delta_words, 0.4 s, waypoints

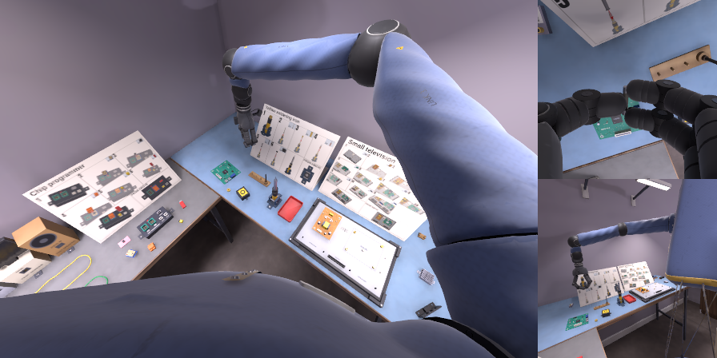R -107 625 670, -1 100 -5, 46 -4 -89, 0, tips 0 -13 159, 15 8 160, -15 8 160. Base. Head 14 54. Camera 1575, 0 81 58, 100 0 0

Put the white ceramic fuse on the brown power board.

R right 80 up 34 near 72 tipnear 2 ccw 23 tipleft 3t500504498i500497498m500497498 B500500500
